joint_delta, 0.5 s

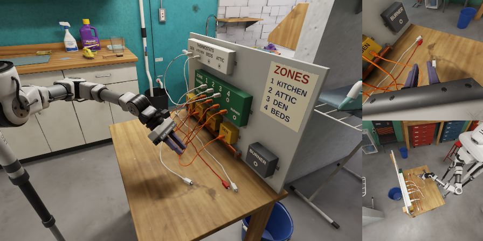R joints -70 77 98 128 116 44 -15, 719 -101 120, 50 -57 -65, -75 -66 0, 22. Torso joints 606. Base. Camera 494 -615 585, 34 78 -52, 91 -40 0

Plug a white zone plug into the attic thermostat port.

R531470582448468428635500 B500500500
